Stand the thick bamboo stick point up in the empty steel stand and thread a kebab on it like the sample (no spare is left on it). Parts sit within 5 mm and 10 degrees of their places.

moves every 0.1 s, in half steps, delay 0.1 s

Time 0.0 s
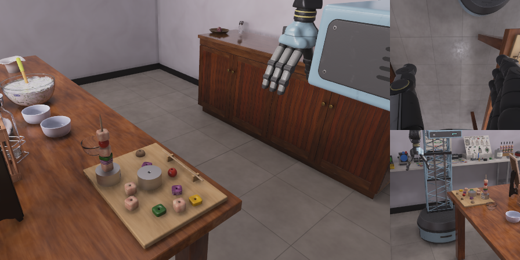C528 R577575476500600500420500440152t500408676i530590678m500590678r470590678e589399434

hold
Ri500503499r500503499
Ri500513494r500513494
Ri500521490r500521490
Ri500528482r500528482
Ri500521485r500521485
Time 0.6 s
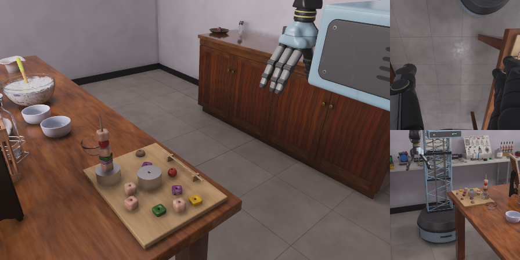C528 R576575476500600500420500440152t500408676i530606671m500590678r470606671e589399434

Ri500512490r500512490
hold
Ri500508494r500508494
Ri500507494r500507494
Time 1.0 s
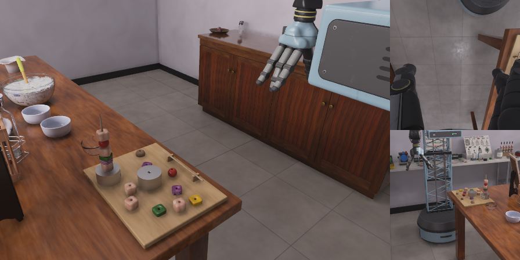C528 R576575476500600500420500440152t500407676i530618663m500590678r470618663e589399434

R498500500500502500500t500504500m500497500
R494498499500504500500t500507500m500493500
R488498497502510500500t500510500m500490500
R483496496502518500500t500511500m500489500
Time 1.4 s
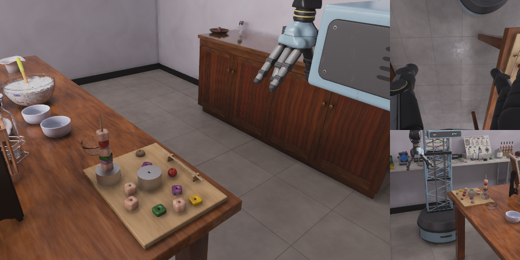C528 R576575476500600500419500442149t500412676i530624657m500585679r470624657e588399434

R475496494504524501500t500510499m500489499
R467494494504532501500t500508499m500489499
R459494492504538501500t500507499m500490499
R453492490506542501500t500506500m500490500
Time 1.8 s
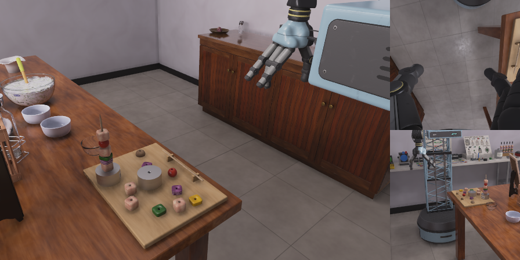C528 R570574475499600503409500459124t500424676i530624657m500571678r470624657e583398432

R452492488506544501500t500507500m500489500
R452492488508546502500t500507500m500488500
R451492490508546502500t500508500m500488500
R451492490506544500500t500509500m500488500
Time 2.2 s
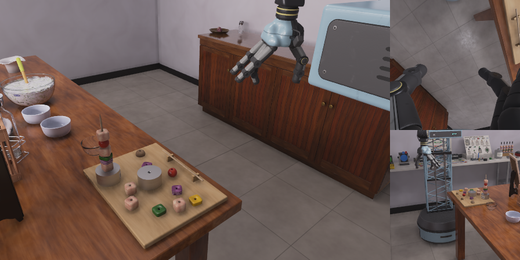C528 R560573473499600508401500490104t500431676i530624657m500558678r470624657e571396428

R451492490506544500500t500509500m500488498
R451494490506546500500t500509500m500488493
R452494488509546498500t500509500m500488488
R452492488509544498500t500510500m500489485
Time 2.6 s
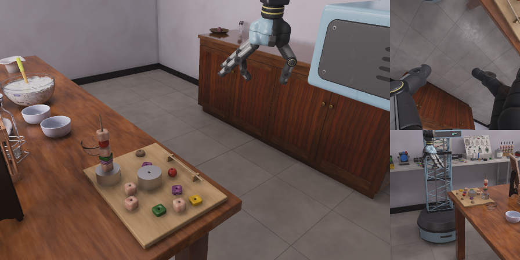C528 R551571471502599512403500522080t500440676i530624657m500543674r470624657e556395422

R450492487507544498500t500510500m500496493
R451492490507544498500t500509497m500497493
R451494490507544496500t500510492e410514446
R452494488508546494500t500511487m500498497e417514446
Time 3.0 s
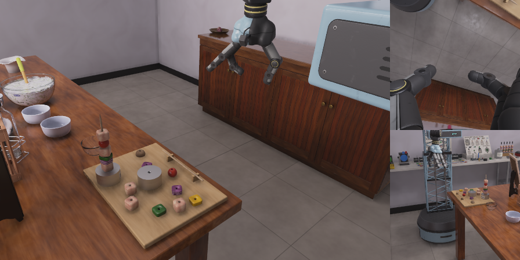C528 R541570468508599515414499552061t500451675i530624657m500535662r470624657e537396412

R452494488508546494500t500511484
R453494488508546494500t500510493m500496499
R452494488506544493500t500509501i500497502m500486495r500497502
R452492488506544493500t500498501i500500499m500501500r500500499
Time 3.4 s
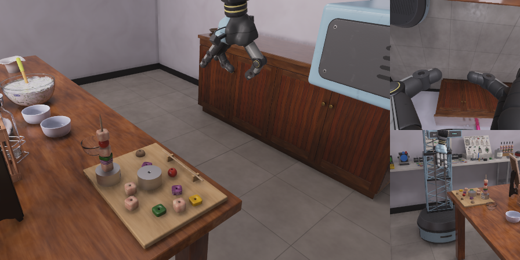C528 R531569466517597516436499577045t500464661i530624657m500532660r470624657e521400400

R452494488506544493500t500499496i500501499m500504501r500501499
R453494490506546493500
R453494488506546491500
R453494488504544491500
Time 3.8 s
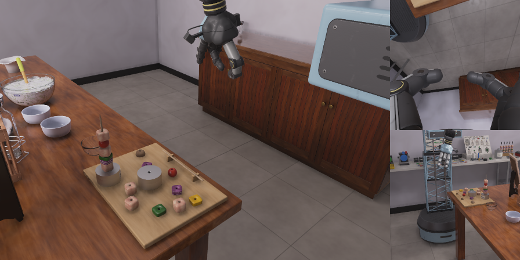C528 R522567463526596512464498593045t500465658i530625657m500533660r470625657e505407387

R452496488504544491500
R453496488504544491500
R453496488502546490500
R453494488502546492500
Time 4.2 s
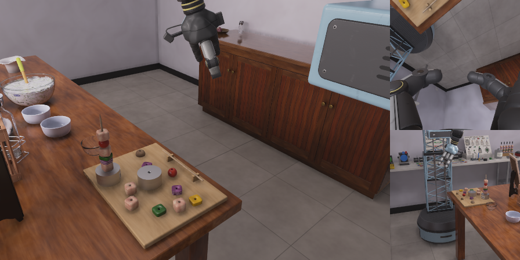C528 R512566461535594505495496600046t500464658i530625657m500534660r470625657e493417377

R453494488502544492500
R455494489500544492500e470550488
R454496486498546491500e474550496
R453496488498546491500
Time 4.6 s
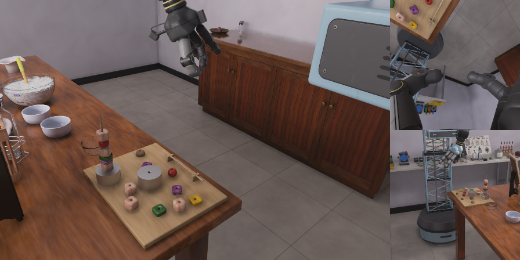C528 R503565458540591494527495596046t500464658i530625657m500534660r470625657e486427373

R453496488498544491500
R455494489498544491500
R457496489496542493500
R461496490495540495500
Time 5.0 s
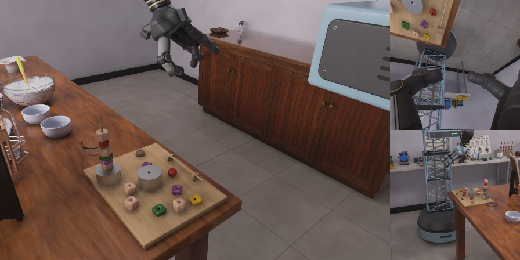C528 R493563455542589480555493583046t500464658i530625657m500534660r470625657e483435374

R467498492495534495500
R473496493497528497500
R479498493497520497500
R488498497498514500500
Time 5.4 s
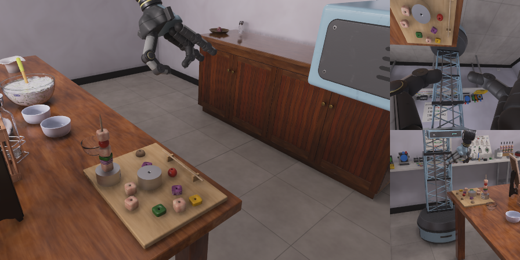C528 R486563453539587469572493569046t500464658i530625657m500534660r470625657e482440379

R496500499
hold
hold
hold
R500500500
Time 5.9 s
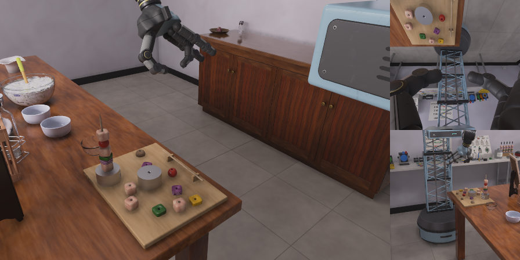C528 R485563452537586467575493566046t500464658i530625657m500534660r470625657e483441380

R500506500e497512497
R500514500e497520497
R500524500e498528500
R500530500e500532500
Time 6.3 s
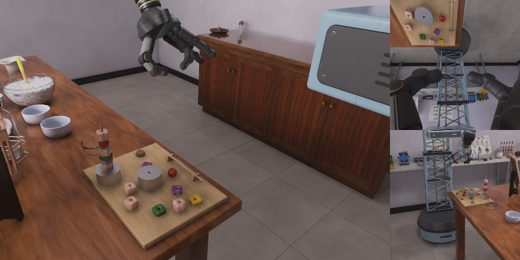C528 R485565452537586466575493566046t500464658i530625657m500534660r470625657e482443380

R502540500e500540500
R502548500e500546502
R500556500e499552504
R500554500e499552504
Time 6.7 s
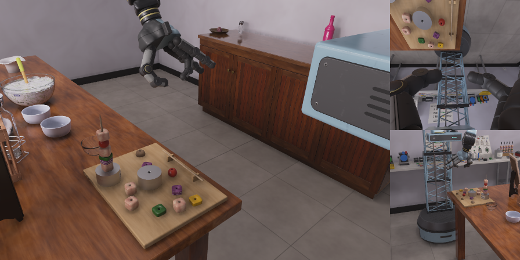C528 R485573452537586467575493566046t500464658i530625657m500534660r470625657e482451380

R500550500e500548502
R500540500e500542500
R500540500e500542500
R502542500e500544500
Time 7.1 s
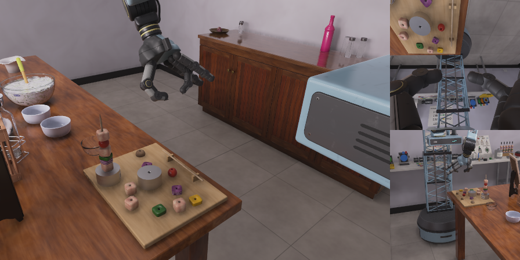C528 R485583453537586466575493566046t500464658i530625657m500534660r470625657e482460380

R502548499e500546502
R500544500e500544500
R500540500e500542500
R500538500e500542500
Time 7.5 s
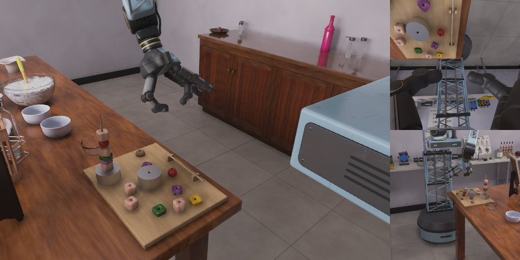C528 R485592453537586466575493566046t500464658i530625657m500534660r470625657e482469380

R500544498e500544500
R500548500e500548502
R500546500e500546502
R502540500e500542500
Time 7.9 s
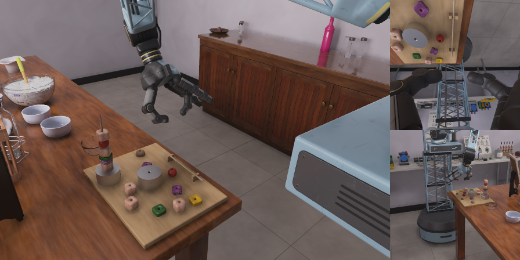C528 R485602452538586466575493566046t500464658i530625657m500534660r470625657e482478380

R502540500e500542500
R500542500e500544500
R500546500e500546502
R500542500e500544500
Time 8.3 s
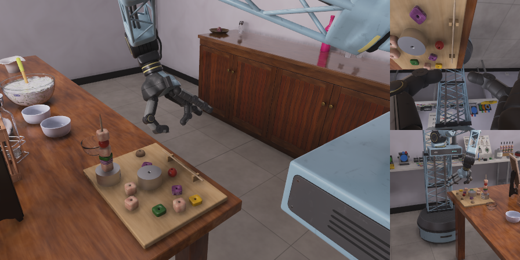C528 R485610452537586466575493566046t500464658i530625657m500534660r470625657e482487380

R500542500e500544500
R500544500e500544500
R500544500e500544502
R502542500e500542500
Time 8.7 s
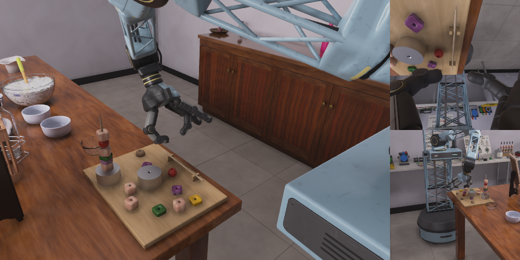C528 R485619452537586467575493566046t500464658i530625657m500534660r470625657e482496380

R500540500e500542500
R500542498e500544500
R500538500e500542498
R502530500e502536499
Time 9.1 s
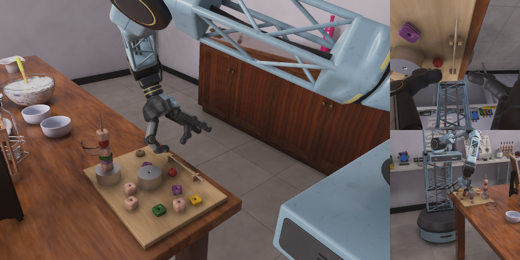C528 R485628452537586466575493566046t500464658i530625657m500534660r470625657e482505380

R500520500e502524500
R500510500
hold
hold
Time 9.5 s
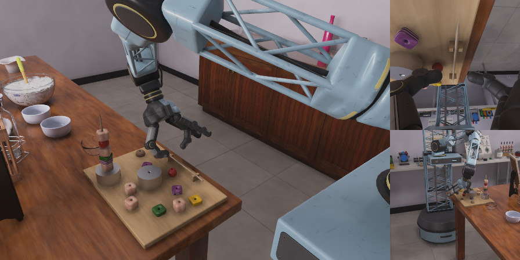C528 R485631452537586467575493566046t500464658i530625657m500534660r470625657e482510380

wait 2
Rt500499501
R502506499500502500500t500502500m500497500
R505512497t500506500m500493500
R507520496t500510500m500490500
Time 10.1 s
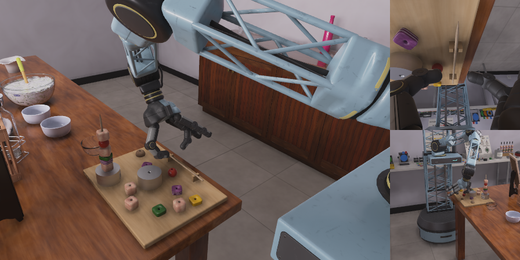C528 R486632452537586466576493565045t500464658i530625657m500532660r470625657e482510380

R507524498498502500500t500510500m500489500
R505528497t500510500m500495500
R504530499t500502500m500495500
R500528498t500501500
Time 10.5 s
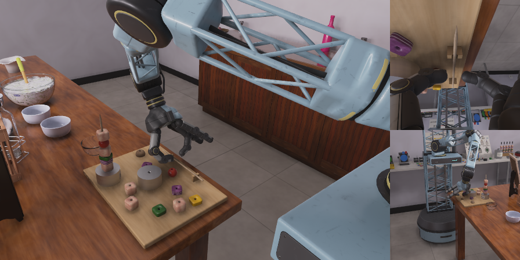C528 R487637452537586465576493564024t500475658i530625657m500522660r470625657e482513382

R500522500t500501500
R500516502t500503499
R500510500t500502498i500498502m500495498r500498502
R500506500t500501499i500499500m500500501r500499500
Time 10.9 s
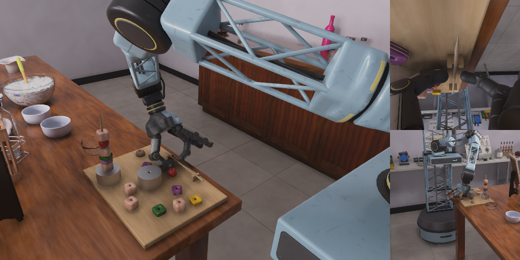C528 R487641452537586465576493564021t500476658i530625657m500520660r470625657e482515383

Rt500501499i500499501m500497499r500499501
Rt500501501i500501499m500502501r500501499
hold
Rm500499501
Rt500504500m500496500
Rt500505500m500495500
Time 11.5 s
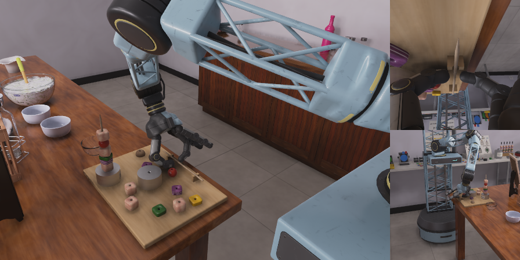C528 R487642452537586465576493564018t500478658i530625657m500519660r470625657e481516383

Rt500505500m500495500
Rt500504500m500495500
Rt500504500m500495500
Rt500504500m500495500
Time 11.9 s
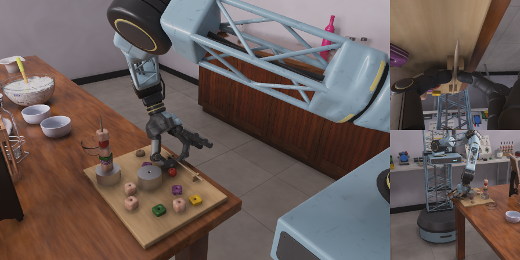C528 R487642452537586465576493564007t500483658i530625657m500513660r470625657e481516383

Rt500504500m500495500
Rt500504500m500501500
Rt500500499i500499501m500498498r500499501
Rt500502498i500495504m500495497r500495504
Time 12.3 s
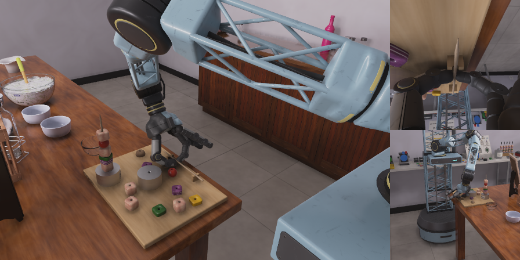C528 R487642452537586465576493564002t500486659i530625657m500511661r470625657e481516383

Rt500503497i500493506m500491495r500493506
R502498500i500493506m500492496r500493506
R500488500501500502500t500504498i500492506r500492506
R499472498503496503500i500492506r500492506
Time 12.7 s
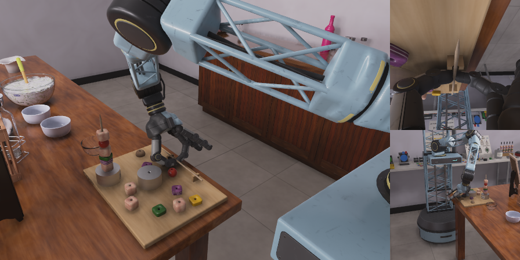C528 R487641452537586465576493564000t500486657i530618663m500509659r470618663e481516383

R495454495508486508500i500492506r500492506e500452459
R490442489513474516500i500492505r500492505e506426437
R487444484518462525500i500492505r500492505e515402425
R486454482523454533500i500493504r500493504e527388424
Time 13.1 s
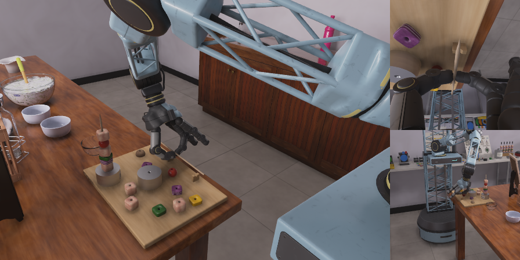C528 R485632450533591475568495573000t500486657i530608670m500509659r470608670e482506376

R483462479522452536500i500492504r500492504e540386434
R483462479519452538500e547396446
R484460482515454539500i500494503r500494503e553404462
R484460482511456538500i500494503r500494503e566402490
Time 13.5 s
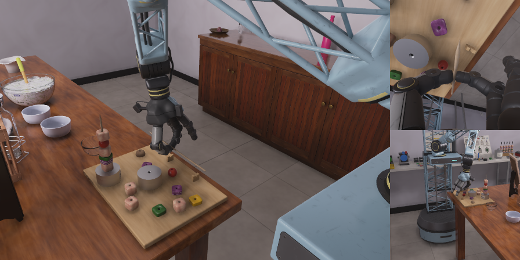C528 R482625447513599497541498591000t500486657i530600674m500509659r470600674e490484363

R484462482507458537500e583400523
R486462482505458538500e597402547
R486460482500458539500e604414562
R484460482498460539500
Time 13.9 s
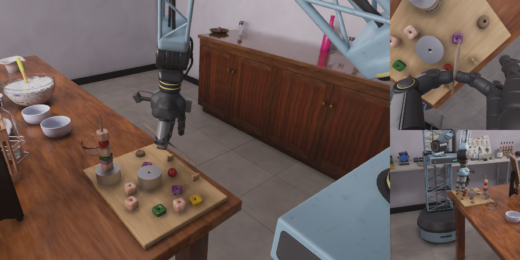C528 R478617443486599502512500599000t500486657i530595676m500509659r470595676e505465366

R484464482495462538500
R484466482493462537500
R484468482490460539500
R482466481488458540500
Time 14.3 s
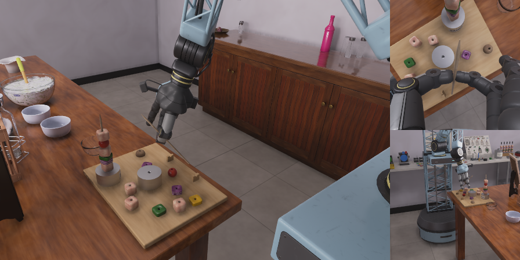C528 R474609439463592493484501599000t500486657i530595676m500509659r470595676e524453379

R483466479483456543500e539510572
R479462476478456546500e528524575
R480462474474456547500e521536582
R482462473474458547500e514544584
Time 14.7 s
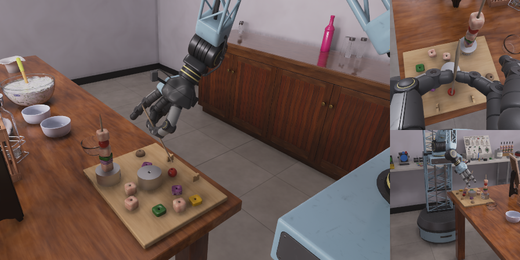C528 R470602434443576469455502589000t500486657i530595676m500509659r470595676e533453392

R484470475475464543500
R486484480477472535500e511548577
R491502485482482522500e508544564
R498514493488490514500
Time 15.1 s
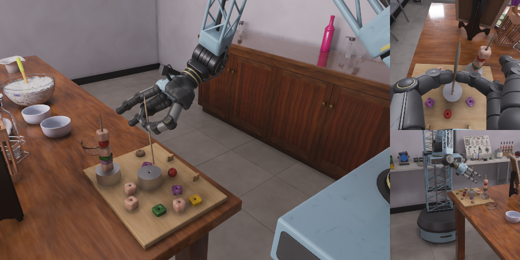C528 R466596428436554445435500576000t500486657i530595676m500509659r470595676e536461406

R499512496
hold
hold
hold
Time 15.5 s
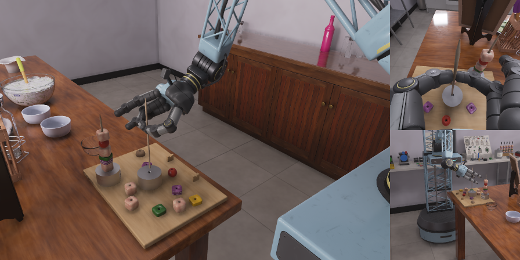C528 R466598428436550442433500574000t500486657i530595676m500509659r470595676e536466412

R500506500502500500500
R498510500503500503500
R499514498
R498514500
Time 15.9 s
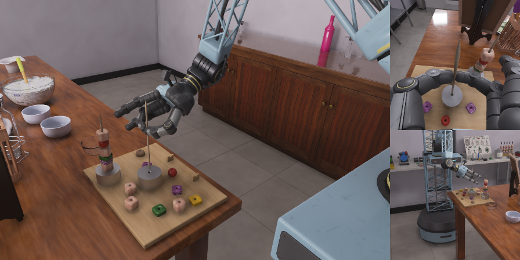C528 R466599428435550443433498574000t500486657i530595676m500509659r470595676e536466412

R500514500
R500516500
R500518500
R500520500
